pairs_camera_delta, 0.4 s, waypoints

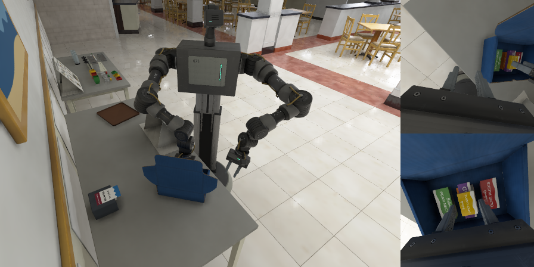R -87 229 1161, -6 90 44, -98 -14 13, 52. L 159 203 1097, -32 83 45, -90 -41 11, 38. Base. Camera 1764, 3 -79 -62

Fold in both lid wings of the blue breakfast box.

R: position x=-48 y=-67 z=-14 rotation rx=-3.5 ry=-13.5 rz=-10.4 grip=-3 | L: position x=+1 y=-7 z=-56 rotation rx=-10.6 ry=+24.0 rz=+19.8 grip=-1 | base forward=+0 left=+0 turn_left=+0.0
